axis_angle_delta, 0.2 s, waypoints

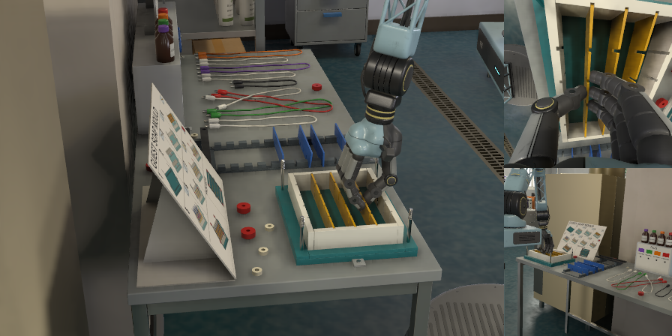R 476 361 949, 14 3 -99, 97 20 15, 0, tips 0 -13 175, 30 9 178, 0 9 178, -30 9 178. Base. Camera 571 1829 1736, 9 -89 -44, -100 -9 -2

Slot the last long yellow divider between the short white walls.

position: 0.0 0.0 0.1; rotation: 0.96 0.26 -0.09 0.1; thumb: 0.0 -0.1 0.0; index: 0.0 0.1 0.0; middle: 0.0 0.1 0.0; ring: 0.0 0.1 0.0
base: 0.0 0.0 0.0
